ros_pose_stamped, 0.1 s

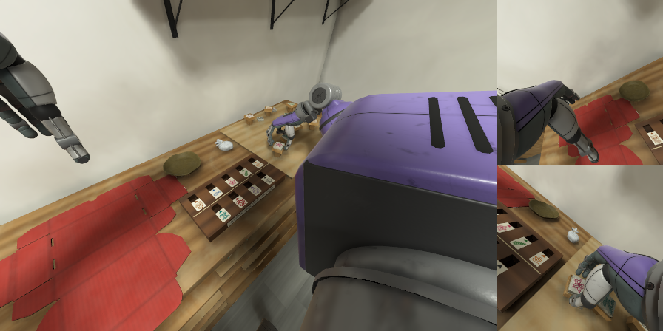R 380 -545 867, 0 5 -100, 100 4 0, 45, tips 15 18 125, 24 76 126, 6 80 126, -10 40 62. L 480 -64 1109, 0 0 -100, -100 0 0, 96, tips 15 12 123, 21 -106 124, 4 -106 125, -13 -107 122. Base. Head -52 43. Camera 158 -66 1239, 44 -58 -68, -79 -61 0
right_pose: {position: {x: 0.3797, y: -0.5445, z: 0.8670}, orientation: {x: -0.691, y: -0.722, z: -0.018, w: 0.017}}
right_gripper: {position: 0.0446}
right_thumb: {thumb_x: 0.0147, thumb_y: 0.0183, thumb_z: 0.1248}
right_index: {index_x: 0.0238, index_y: 0.0757, index_z: 0.1258}
right_middle: {middle_x: 0.0063, middle_y: 0.0801, middle_z: 0.1258}
right_ring: {ring_x: -0.0101, ring_y: 0.0401, ring_z: 0.0625}
left_pose: {position: {x: 0.4802, y: -0.0637, z: 1.1088}, orientation: {x: 0.707, y: -0.707, z: 0.002, w: 0.001}}
left_gripper: {position: 0.0960}
left_thumb: {thumb_x: 0.0151, thumb_y: 0.0120, thumb_z: 0.1231}
left_index: {index_x: 0.0211, index_y: -0.1057, index_z: 0.1242}
left_middle: {middle_x: 0.0040, middle_y: -0.1063, middle_z: 0.1253}
left_ring: {ring_x: -0.0125, ring_y: -0.1069, ring_z: 0.1216}
base: {forward: 0.0000, left: 0.0000, turn_left: 0.000}
head: {pan: -0.916, tilt: 0.754}

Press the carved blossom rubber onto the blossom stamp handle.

right_pose: {position: {x: 0.3813, y: -0.5440, z: 0.8770}, orientation: {x: -0.691, y: -0.723, z: -0.019, w: -0.001}}
right_gripper: {position: 0.0429}
right_thumb: {thumb_x: 0.0149, thumb_y: 0.0173, thumb_z: 0.1248}
right_index: {index_x: 0.0238, index_y: 0.0759, index_z: 0.1258}
right_middle: {middle_x: 0.0062, middle_y: 0.0757, middle_z: 0.1258}
right_ring: {ring_x: -0.0101, ring_y: 0.0404, ring_z: 0.0649}
